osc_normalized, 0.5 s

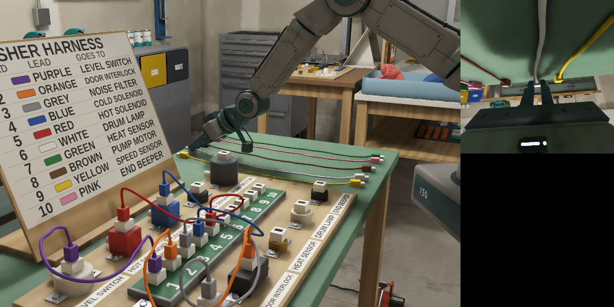R 650 -438 24, 65 -45 -62, 57 82 0, 13. Base. Camera 672 871 417, -9 -95 -30, -100 9 0

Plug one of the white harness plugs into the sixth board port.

[-0.039, 0.114, 0.324, 0.111, 0.019, -0.077, 1.00, 0.000, 0.000, 0.000]
